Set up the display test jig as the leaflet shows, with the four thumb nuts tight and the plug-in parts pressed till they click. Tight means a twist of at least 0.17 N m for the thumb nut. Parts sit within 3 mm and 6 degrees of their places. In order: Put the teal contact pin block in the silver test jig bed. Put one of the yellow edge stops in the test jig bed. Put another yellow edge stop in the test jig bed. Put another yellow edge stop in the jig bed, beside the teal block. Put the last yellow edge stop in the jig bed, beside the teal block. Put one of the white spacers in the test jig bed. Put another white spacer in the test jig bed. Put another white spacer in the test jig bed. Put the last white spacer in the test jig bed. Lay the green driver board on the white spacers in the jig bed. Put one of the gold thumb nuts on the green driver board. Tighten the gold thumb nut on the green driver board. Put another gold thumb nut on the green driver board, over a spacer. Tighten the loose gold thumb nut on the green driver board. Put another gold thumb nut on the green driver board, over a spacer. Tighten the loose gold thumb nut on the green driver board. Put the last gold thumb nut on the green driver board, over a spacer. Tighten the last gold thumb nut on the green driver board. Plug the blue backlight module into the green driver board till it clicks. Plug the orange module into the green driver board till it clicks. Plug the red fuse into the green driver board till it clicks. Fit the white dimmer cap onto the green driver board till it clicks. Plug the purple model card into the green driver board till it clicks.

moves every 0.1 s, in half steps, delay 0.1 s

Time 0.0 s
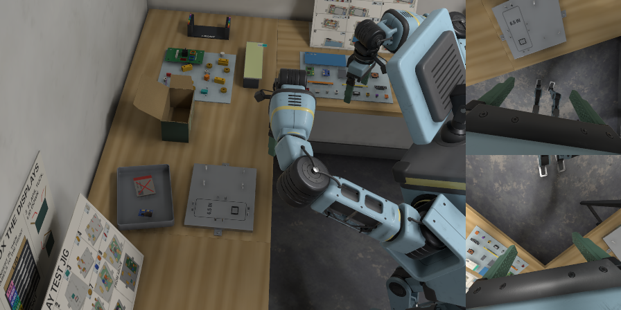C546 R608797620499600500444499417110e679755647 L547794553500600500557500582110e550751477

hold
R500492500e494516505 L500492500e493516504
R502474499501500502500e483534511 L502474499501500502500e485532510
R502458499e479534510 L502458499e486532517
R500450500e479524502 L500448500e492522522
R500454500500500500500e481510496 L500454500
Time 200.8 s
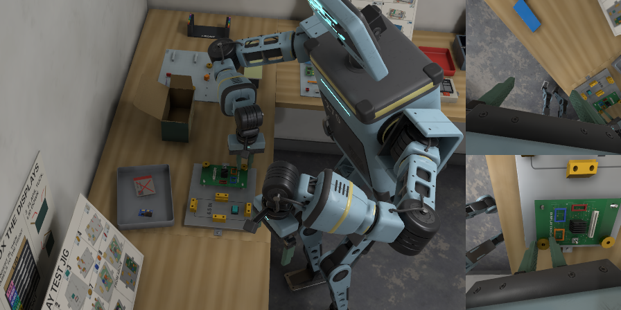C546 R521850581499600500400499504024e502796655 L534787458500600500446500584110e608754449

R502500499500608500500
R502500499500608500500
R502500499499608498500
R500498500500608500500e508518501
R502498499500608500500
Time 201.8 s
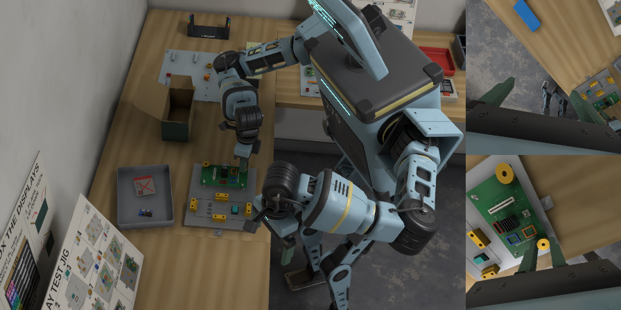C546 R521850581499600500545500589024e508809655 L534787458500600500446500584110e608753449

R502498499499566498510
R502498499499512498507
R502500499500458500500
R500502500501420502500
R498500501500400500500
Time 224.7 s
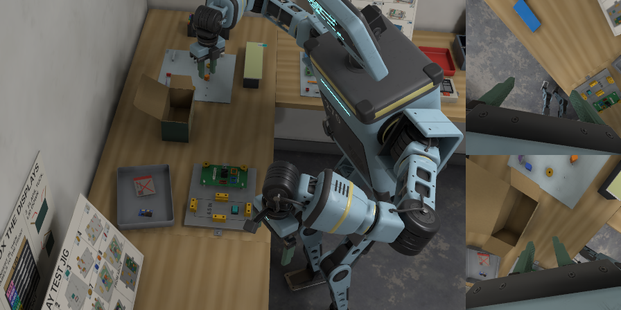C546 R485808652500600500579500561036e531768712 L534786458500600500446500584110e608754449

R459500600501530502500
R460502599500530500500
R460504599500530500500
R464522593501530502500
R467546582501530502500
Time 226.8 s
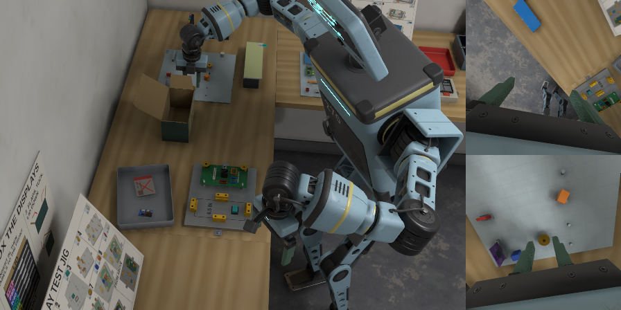C546 R472854687499600500600501495036e539773716 L534787458500600500446500584110e608754449

R500512500
hold
hold
R501500502500500500464
hold
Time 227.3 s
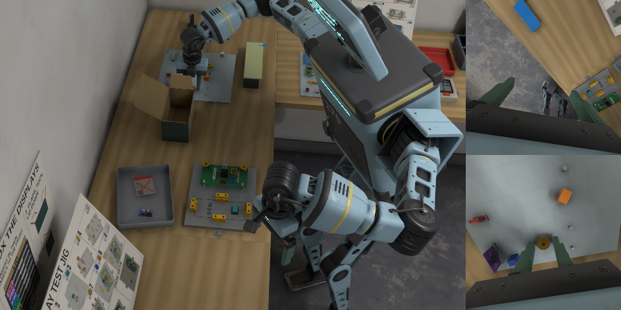C546 R472856687499600500600501495035e538774716 L534787458500600500446500584110e608754449

R500500500
hold
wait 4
R500476500500496500500
R500448500500492500500
R498420501500478500500
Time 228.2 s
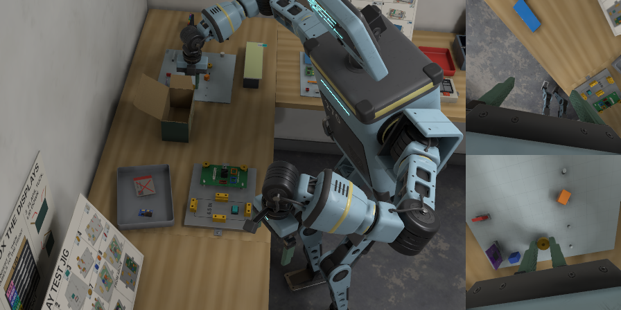C546 R472851687499600500600501498024e540772717 L534787458500600500446500584110e608754449

R499404498502462499500
R499394498500454500500
R499392498499454498500
R499390496499452498500
R501394486502452499500
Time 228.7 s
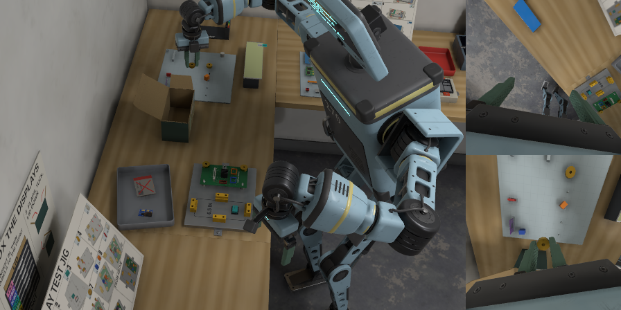C546 R472823687499600499593501538024e542769718 L534787458500600500446500584110e608754449

R505410456502452499500
R509432427500452500500
R511460404500452500500e459500480
R513484395500452500500e455500475
R515498391499452498500e453502469
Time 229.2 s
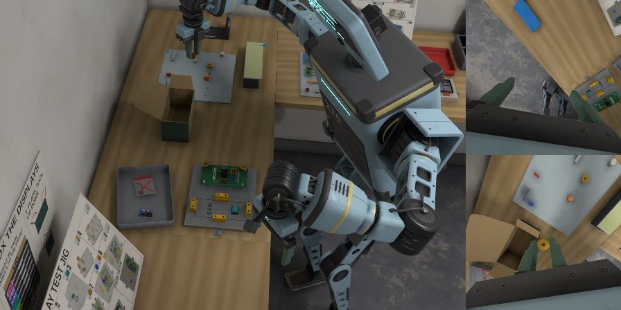C546 R475807667499600500567501574024e534768714 L534786458500600500446500584110e608753449

R516502389499452498500e448502463
R514500389500452500500
R514500389500452500500
R515500391499452498500
R515500391499452498500
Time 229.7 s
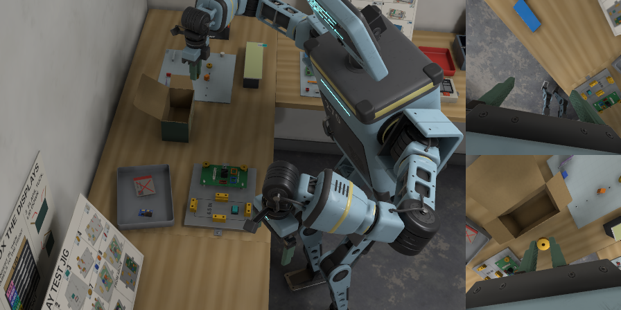C546 R479807638500600500527500596024e519769701 L534787458500600500446500584110e608754449

R515502391500454500500
R516502389498454501500e447500427
R516500389497452500500e450496422
R515498391499452498500e453496417
R514500389500452500500
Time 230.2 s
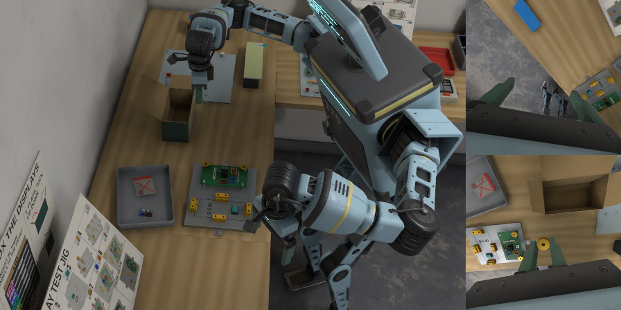C546 R483808611500600500488500599024e508770685 L534787458500600500446500584110e608754449

R514500389500452500500
R515502391500452500500
R515502391498452501500
R516508392498452501500
R516522398500452500500
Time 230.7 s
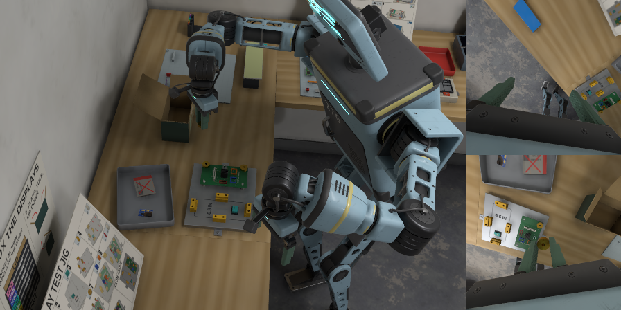C546 R487808579500600500442500581024e497770653 L534787458500600500446500584110e608754449

R511554417500452500500
R508582444498452501500
R504600473497454500500
R502606493499454498500
R501600502500456500500
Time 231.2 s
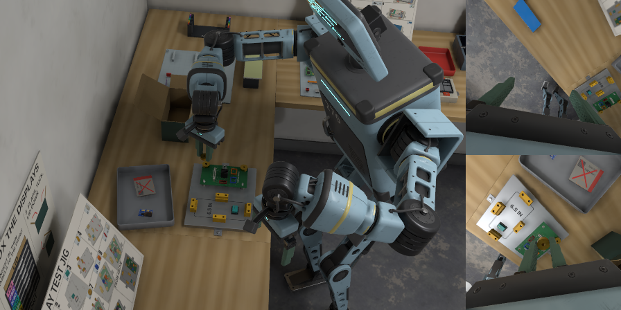C546 R489830565500600501412500548024e498780641 L534787458500600500446500584110e608754449

R500588500498462501500
R500568500498476501500e504524502
R500550503500490500500
R501526502
R501510502500500500500
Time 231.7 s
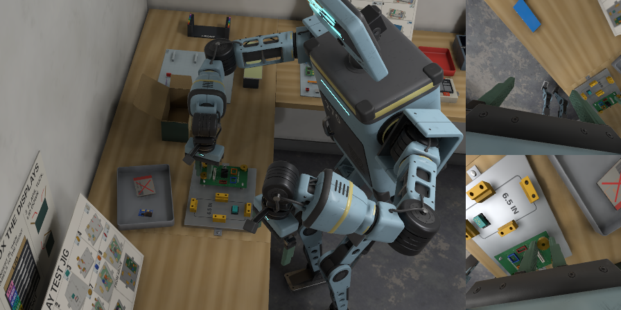C546 R489846566500600501405500530024e499787641 L534787458500600500446500584110e608754449

hold
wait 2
R497504500498500501500
R497508500
R498510501
R500508500
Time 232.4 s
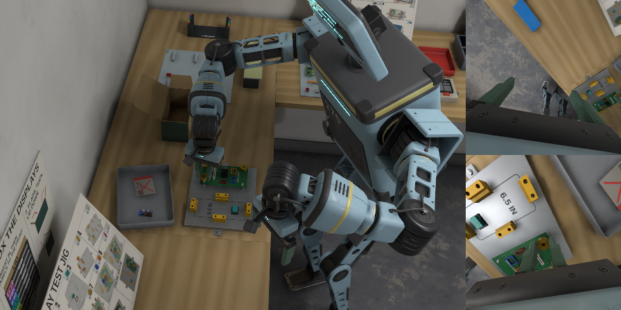C546 R489847566499600500405499530024e499787642 L534787458500600500446500584110e608754449

R500510500
R500510500
R501510502
R500514500
R500500500
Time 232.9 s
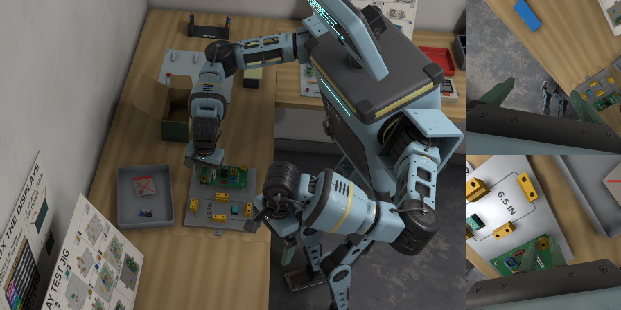C546 R489849566499600500405499530024e499788642 L534786458500600500446500584110e608754449

hold
hold
hold
hold
hold
R499500498500524500500
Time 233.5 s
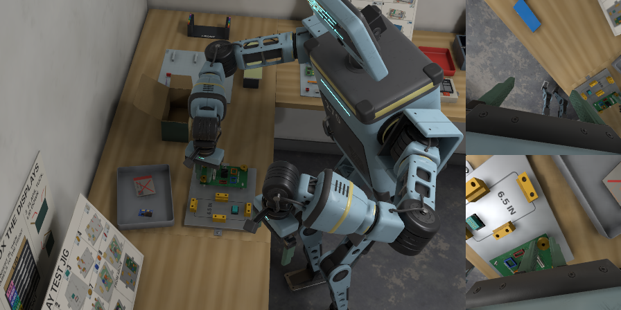C546 R489849566499600500405499530024e499788642 L534787458500600500446500584110e608754449

R499500498500550500500
R499500498500574500500
R499500498500590500500
R499500498498596501500
R499500498498598501500
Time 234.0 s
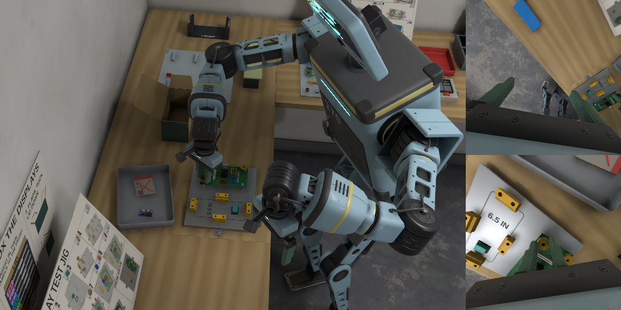C546 R489849566499600500431500573024e499790642 L534786458500600500446500584110e608754449

R499500498500598500500
R499500498500598500500
R499500498498596501500
R499500498498596501500e503508500
R499500498498598501500
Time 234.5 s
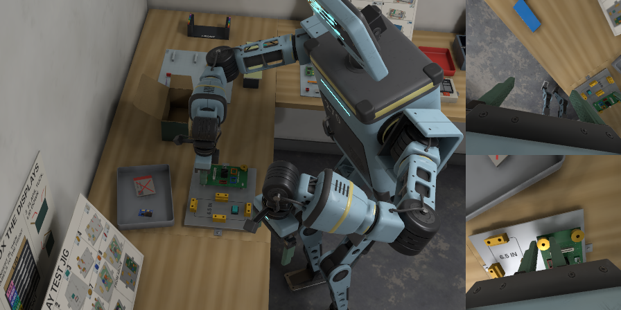C546 R489849566499600500523500597024e501794642 L534786458500600500446500584110e608754449

R500500497497598500500
R500500497497598500500
R500500497498594501500
R499500498500580500500
R499500498500558500510
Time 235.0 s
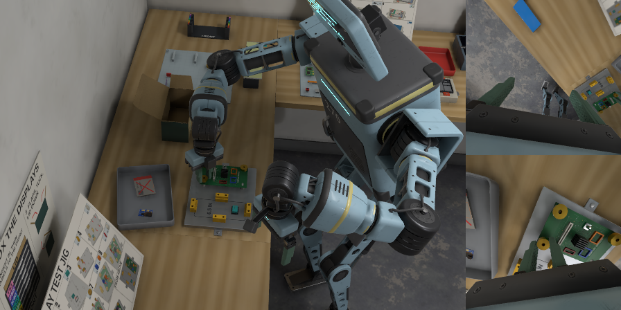C546 R489849566499600500590501544024e502798641 L534786458500600500446500584110e608754449

R499500498498508501507
R502502499500458500500
R500500500500420500500
R500500500500400500500
R500500500500392500500e491478502
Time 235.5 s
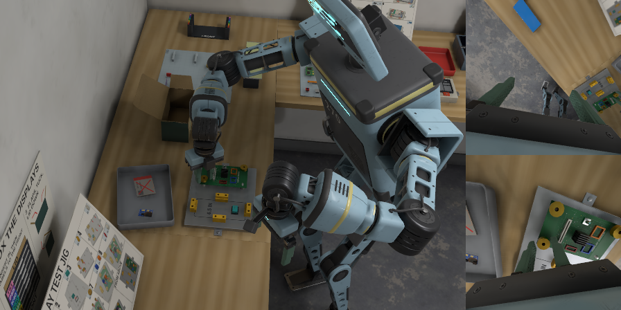C546 R489849566499600500577501564031e501796641 L534787458500600500446500584110e608754449

R500500500500390500500
R500498500500390500500
R500500500500392500500
R500500500500392500500
R500500500500390500500
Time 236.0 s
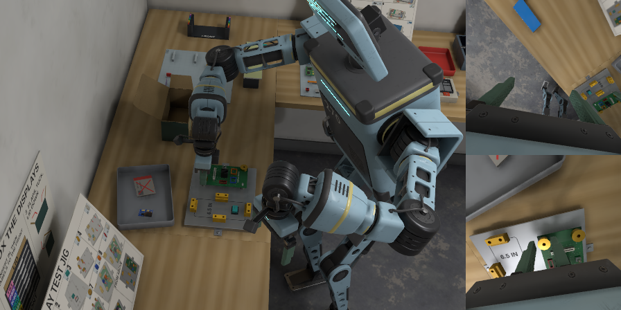C546 R489849566499600500486500599031e500792642 L534786458500600500446500584110e608754449

R500500500500390500500
R498500501500390500500
R498500501501392502500
R500500500500392500500
R502500499500390500500
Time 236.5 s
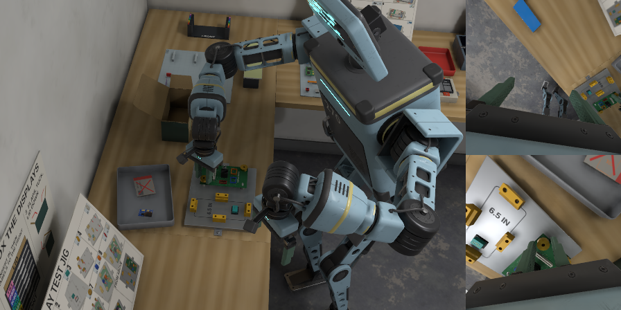C546 R489849566499600500409499541031e499789642 L534787458500600500446500584110e608754449

R500500500500390500500
R500500500500390500500
R500500500500392500500
R500500500500392500500e496482498
R500500500500390500500
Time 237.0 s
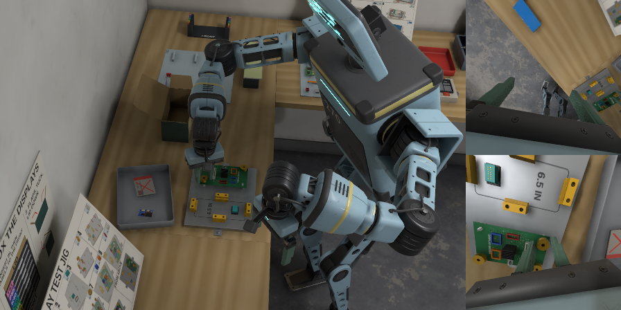C546 R489849565499600499417499444031e498786641 L534787458500600500446500584110e608754449

R500500500500390500500
R500500500501390502500
R500500500501390502500
R500498500502392499500
R500498500502392499500
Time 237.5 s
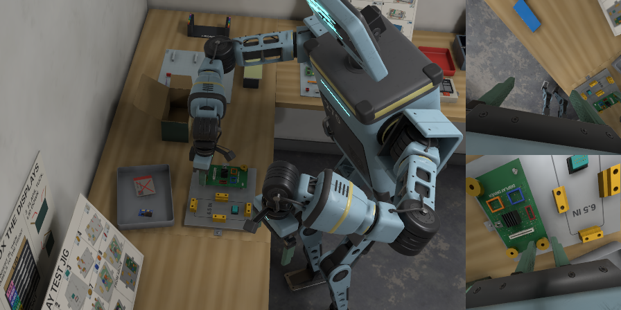C546 R489849566499600500504500400031e498783641 L534787458500600500446500584110e608754449

R500500500500390500500
R500502500500390500500
R500500500500394500500
R500500500500408500500
R500500500500430500500
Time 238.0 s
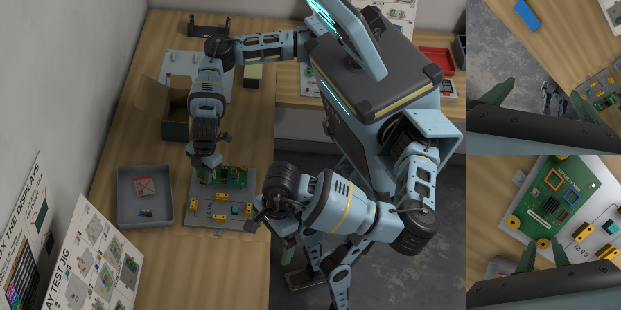C546 R489849565499600499586500448031e498782641 L534787458500600500446500584110e608754449

R498500501500460500500
hold
R500500500
hold
R500500500500504500469
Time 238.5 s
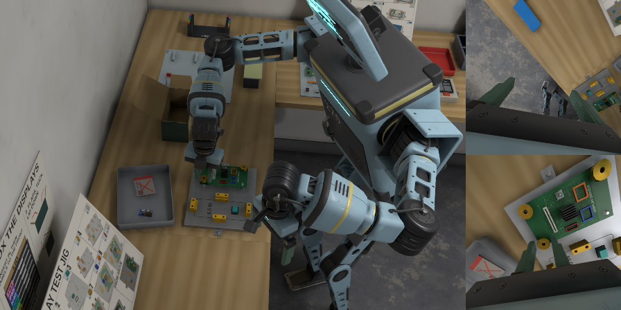C546 R489849566499600499596500471031e498781641 L534787458500600500446500584110e608754449

R500500500500526500500
R500500500500554500500
R500500500500582500500e502498499
R500500500500600500500
R500500500500608500500
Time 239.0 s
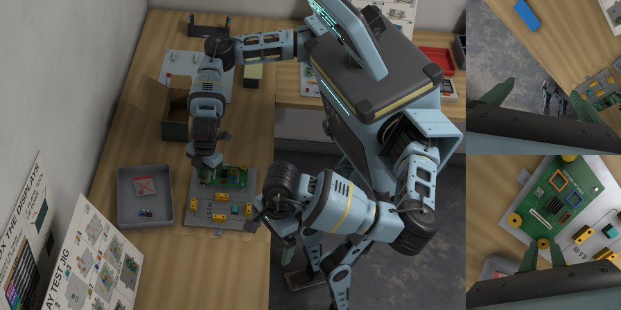C546 R489849566499600500566500425024e498782641 L534786458500600500446500584110e608753449

R500500500500610500500
R500500500500608500500
R502500499500608500500
R502500499500610500500
R502500499500610500500
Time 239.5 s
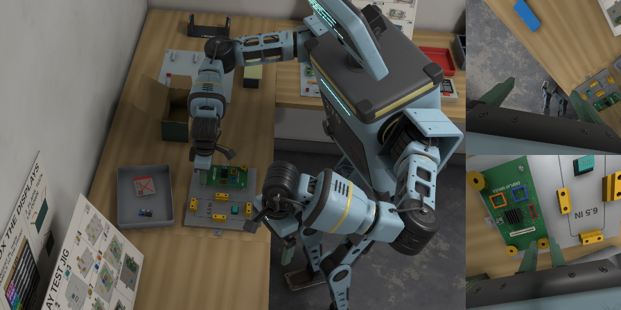C546 R489849566499600500471500404024e498784641 L534787458500600500446500584110e608753449

R502500499499610498500
R500500497497608500500e500504500
R500500497498608501500
R500500497500610500500
R500500497500610500500
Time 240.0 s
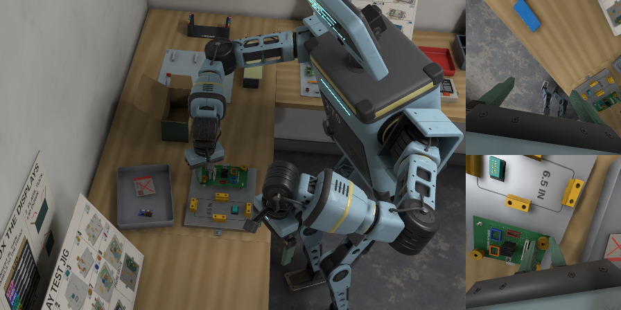C546 R489849566499600500403500474024e499786641 L534786458500600500446500584110e608754449

R500500497498610501500
R499500498498608501500
R499500498498608501500
R499500498500610500500
R499500498500610500500
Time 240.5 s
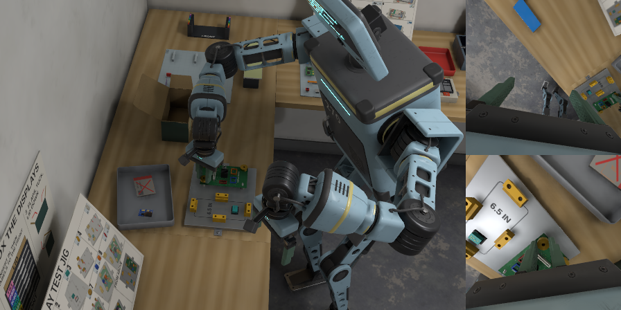C546 R489849566499600500427499568023e500790641 L534786458500600500446500584110e608754449

R499500498498610501500e501506502
R499500498498608501500
R499500498500608500500
R499500498500610500500
R499500498498610501500
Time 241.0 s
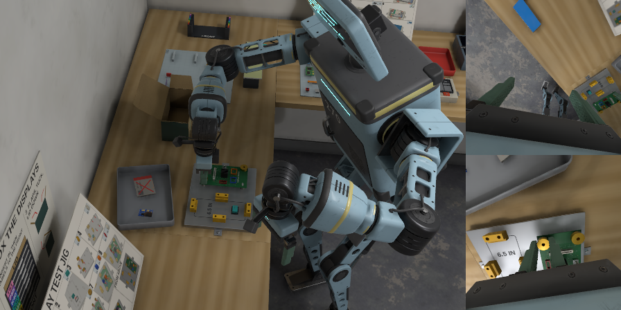C546 R489849566499600500519500598023e500793641 L534786458500600500446500584110e608754449

R499500498498610501500
R499500498498610501500
R499500498498606501500
R499500498498590501500
R499500498500566500510e502504499
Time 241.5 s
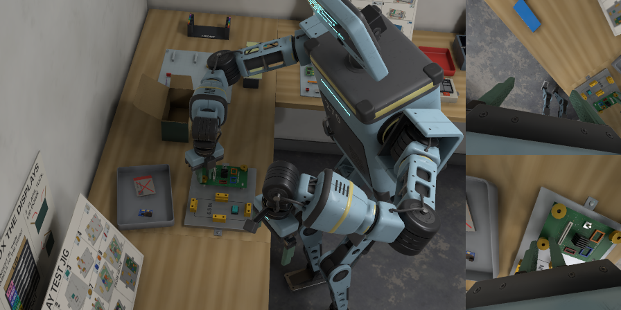C546 R489850566499600500591501541023e502798641 L534786458500600500446500584110e608754449

R499500498500514500508
R499500498498460501500
R502500499498420501500
R501500502500400500500
R500500500502392499500
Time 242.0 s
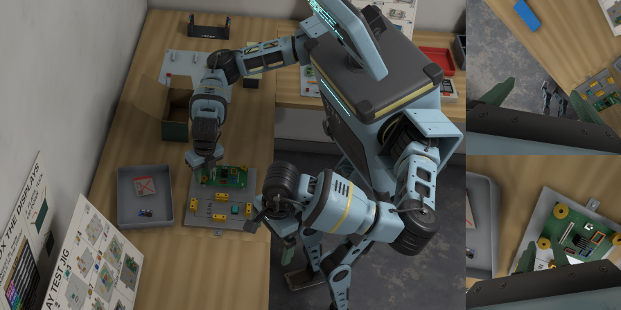C546 R489850566499600500569501572031e501796642 L534787458500600500446500584110e608754449

R500500500500390500500
R500500500500390500500
R500500500500390500500
R500498500500392500500
R500500500500392500500
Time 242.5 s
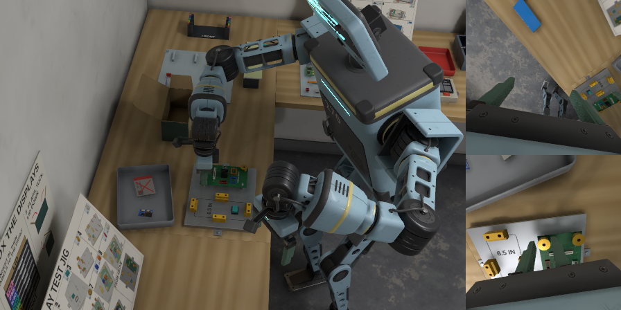C546 R489849566499600500475500597031e500792642 L534787458500600500446500584110e608754449

R500502500500390500500
R500500500500390500500
R500498500500390500500
R500500500500390500500
R498500501500392500500
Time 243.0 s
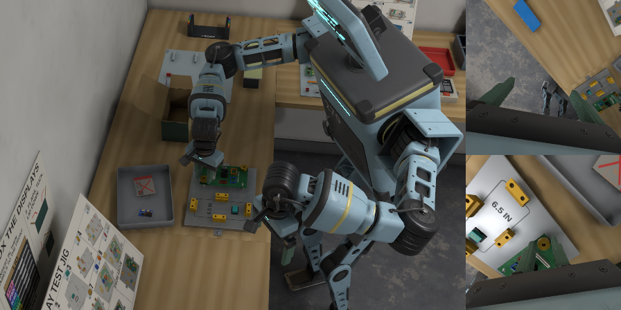C546 R489849566500600500404500530031e499789641 L534787458500600500446500584110e608754449

R498500501500392500500e496482501
R500500500500390500500
R502500499500390500500
R500500500500392500500
R500500500500392500500
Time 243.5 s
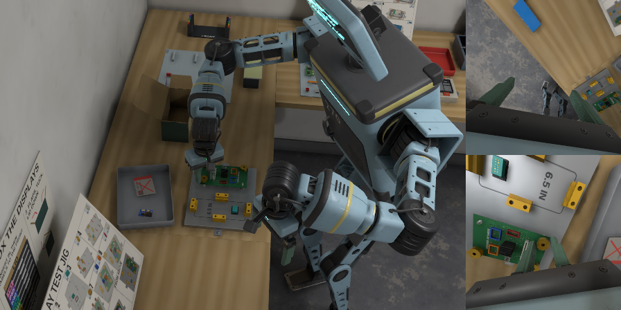C546 R489850566499600500424499435031e498785641 L534787458500600500446500584110e608754449

R500500500500390500500
R500500500500390500500
R500500500500390500500
R500500500500390500500
R500500500501390502500
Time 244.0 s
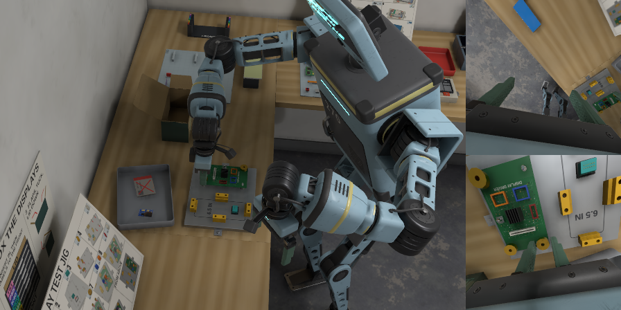C546 R489850566499600499516499401031e498783641 L534787458500600500446500584110e608754449

R500500500501392502500
R500498500500392500500
R500498500502394499500
R500500500502408499500
R500502500500428500500
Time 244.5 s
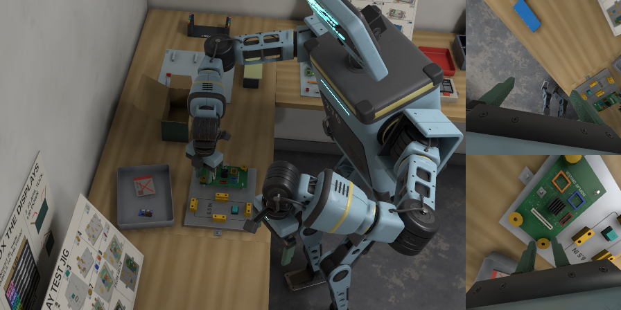C546 R489849566500600500590500456031e498782641 L534787458500600500446500584110e608754449

R500500500500460500500
hold
hold
hold
R500500500500526500470e500494500
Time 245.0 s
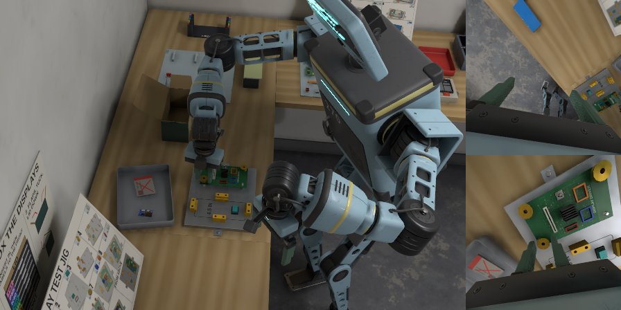C546 R489849566500600500596500472031e498781641 L534787458500600500446500584110e608754449

R500500500500556500500
R500500500498584501500
R500500500498600501500
R500500500500608500500
R500500500500610500500
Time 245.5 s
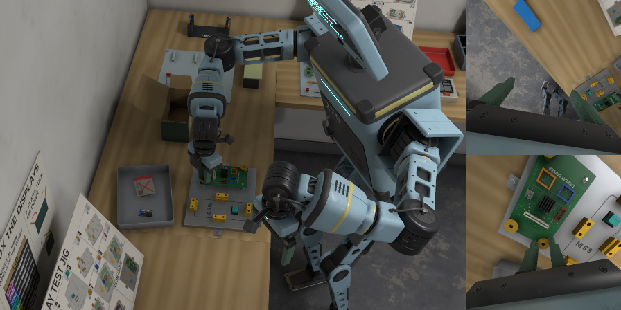C546 R489849566499600500550500414023e498782641 L534787458500600500446500584110e608754449

R500500500500610500500
R500500500499610498500
R502500499498608501500e500504500
R502500499500610500500
R500500497499610498500
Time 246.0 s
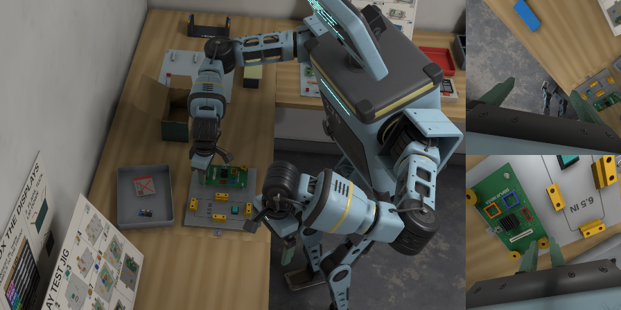C546 R489849566499600500453500412023e498784641 L534787458500600500446500584110e608754449

R500500497497610500500
R500500497498608501500
R500500497498608501500
R500500497498610501500
R500500497498610501500e501506502
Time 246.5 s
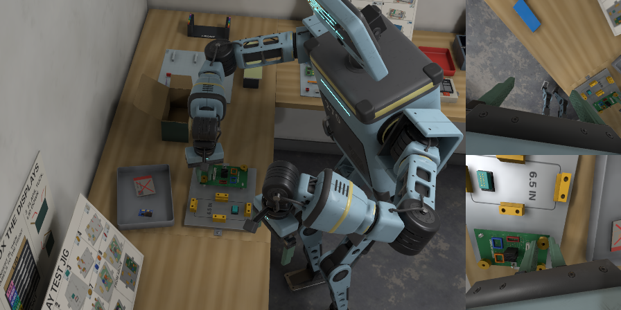C546 R489849566500600500400500493023e499788641 L534786458500600500446500584110e608754449

R500500497498610501500
R499500496498610501500
R497500497498610501500
R497500497498608501500
R497500497498610501500
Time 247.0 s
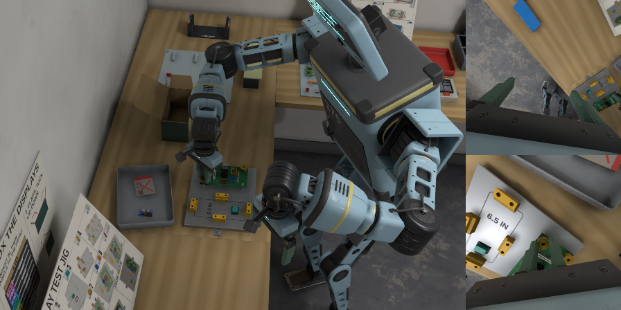C546 R489849566500600500441500581023e500790642 L534786458500600500446500584110e608754449

R497500497498610501500
R497500497498610501500
R497500497498610501500e503508500
R499500498498610501500
R499500498500610500500
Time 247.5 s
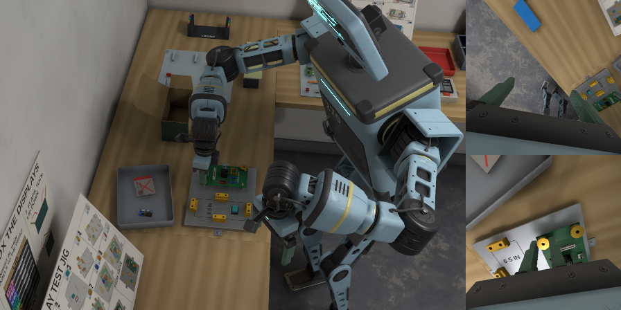C546 R489850566500600500538500592023e501794642 L534786458500600500446500584110e608753449

R499500498500608500500
R499500498500606500500
R497500500500592500500
R499500498500566500510
R499500498500514500508
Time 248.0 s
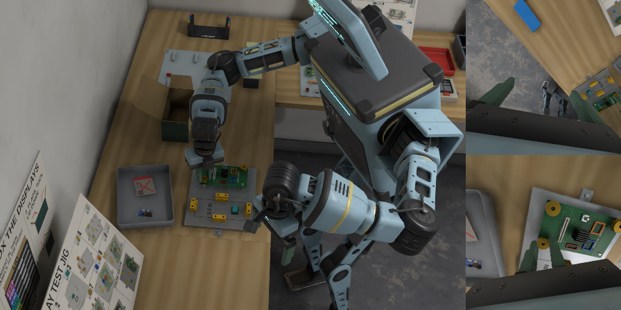C546 R489850566500600500595501532025e502798641 L534787458500600500446500584110e608754449

R500500500500460500500
R501502502500420500500
R500500500500400500500
R500500500500392500500
R500500500500390500500
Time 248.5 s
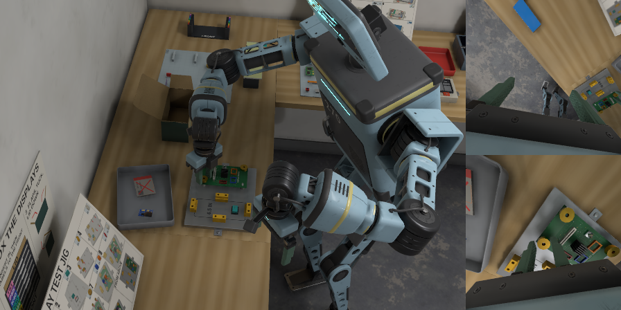C546 R489850566500600500553500585031e501795641 L534787458500600500446500584110e608754449

R500500500500390500500e493478501
R500498500500390500500
R498500501500392500500
R500500500500392500500
R500500500500390500500
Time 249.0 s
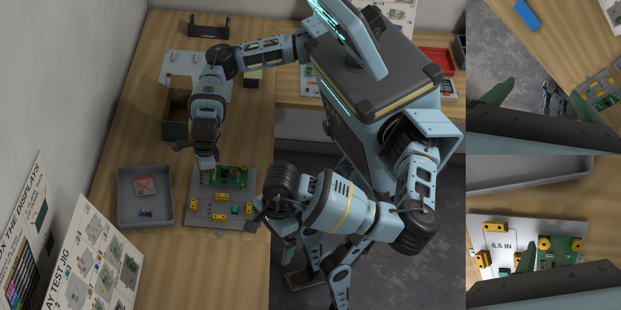C546 R489850566500600500456500590031e500791641 L534787458500600500446500584110e608754449

R500500500500390500500
R500500500500390500500
R500500500500390500500
R500500500500392500500
R500500500500392500500
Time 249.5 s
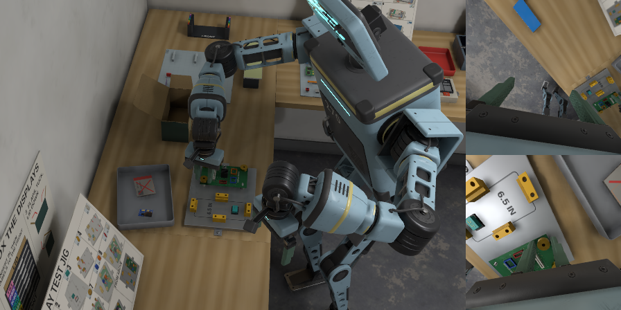C546 R489850566499600500401499510031e499788641 L534787458500600500446500584110e608754449

R500500500500390500500
R500498500500390500500
R498498501500390500500
R498500501500392500500
R500502500500392500500
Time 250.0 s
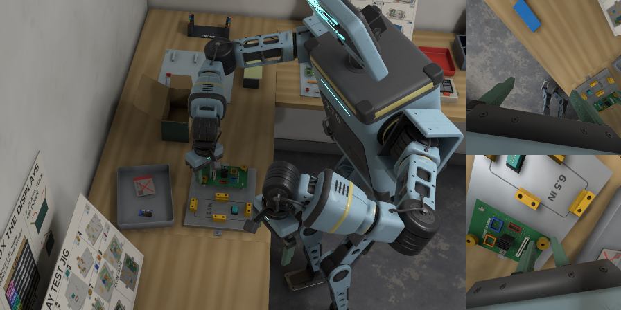C546 R489850566499600500439499421031e498785641 L534787458500600500446500584110e608754449

R500500500500390500500e497484497
R500500500500390500500
R500498500500390500500
R500502500502392499500
R500500500501392502500
